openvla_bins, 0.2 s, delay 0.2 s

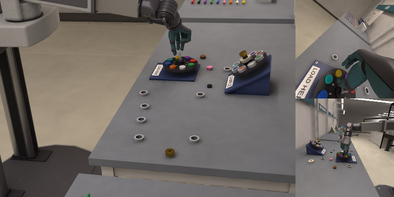R 123 -202 2034, 6 89 45, 44 -42 79, 38, tips 15 21 122, 23 74 123, 6 74 123, -8 30 75, -18 32 66. Base. Camera 831, -7 -89 -45

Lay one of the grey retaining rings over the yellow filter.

106 141 95 129 127 126 105 128 128 128 128 128 128 128 128 128 128 128 128 128 128 128 128 128 128
